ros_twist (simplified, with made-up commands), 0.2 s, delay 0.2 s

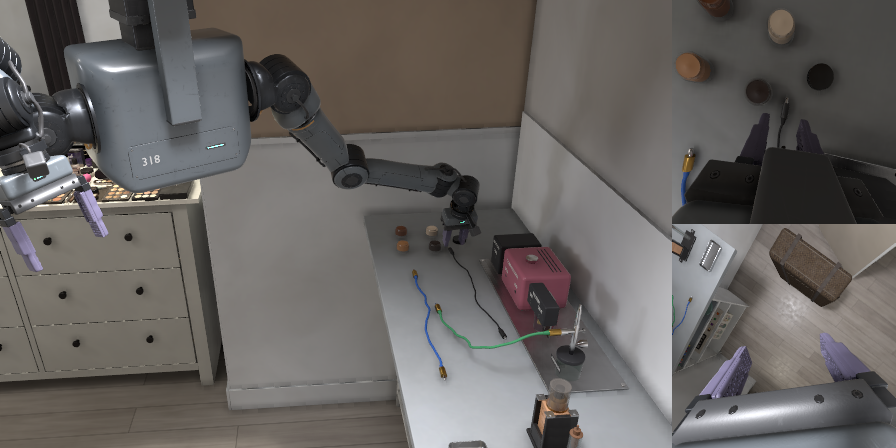R 357 -277 539, 23 17 -96, 30 -95 -10, 94. L 27 802 57, -31 14 -94, 41 91 0, 40. Base. Camera 1224 -345 962, -76 46 -46, 53 85 -3

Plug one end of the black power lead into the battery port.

right_twist: {linear: {x: 0.000, y: 0.000, z: 0.000}, angular: {x: 0.00, y: 0.00, z: 0.00}}
right_gripper: {position: 0.094}
left_twist: {linear: {x: -0.012, y: 0.016, z: -0.074}, angular: {x: 0.00, y: 0.00, z: 0.00}}
left_gripper: {position: 0.026}
cmd_vel: {linear: {x: 0.000, y: 0.000}, angular: {z: 0.00}}
